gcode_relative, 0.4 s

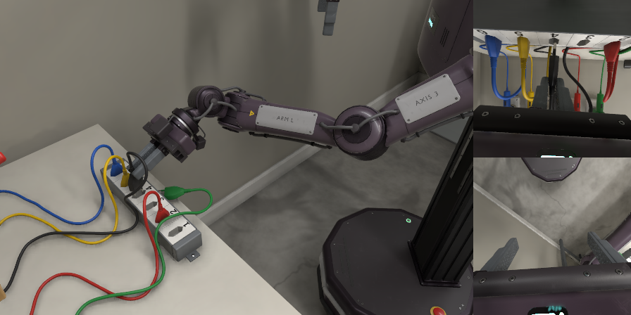R 374 -31 320, 0 0 -100, 0 100 0, 110. L 760 254 109, 64 66 -39, -70 71 4, 12. Camera 519 859 703, 4 -74 -67, -100 -5 0

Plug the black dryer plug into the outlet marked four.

T2 G91 G1 X-1.4 Y-0.2 Z-26.2 A-0.4 B-1.0 C0.5 S0.3
